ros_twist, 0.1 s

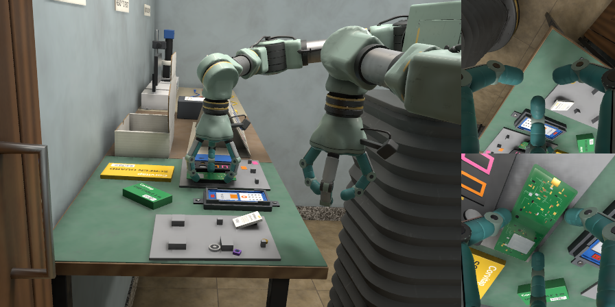R 546 -89 893, 0 0 -100, 0 100 0, 68, tips 0 -42 147, 36 21 147, -37 21 146. L 359 214 965, 0 0 -100, 47 88 0, 36, tips 0 26 133, 22 -13 133, -22 -13 133. Base. Camera 599 846 1235, -10 -95 -29, -99 8 7

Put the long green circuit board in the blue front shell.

right_twist: {linear: {x: 0.000, y: 0.000, z: 0.000}, angular: {x: 0.00, y: 0.00, z: 0.00}}
right_gripper: {position: 0.067}
right_thumb: {thumb_x: 0.000, thumb_y: 0.020, thumb_z: 0.000}
right_index: {index_x: -0.021, index_y: -0.011, index_z: 0.000}
right_middle: {middle_x: 0.017, middle_y: -0.006, middle_z: -0.006}
left_twist: {linear: {x: 0.000, y: 0.000, z: 0.000}, angular: {x: 0.00, y: 0.00, z: 0.00}}
left_gripper: {position: 0.036}
left_thumb: {thumb_x: 0.000, thumb_y: 0.000, thumb_z: 0.000}
left_index: {index_x: 0.000, index_y: 0.000, index_z: 0.000}
left_middle: {middle_x: 0.000, middle_y: 0.000, middle_z: 0.000}
cmd_vel: {linear: {x: 0.000, y: 0.000}, angular: {z: 0.00}}
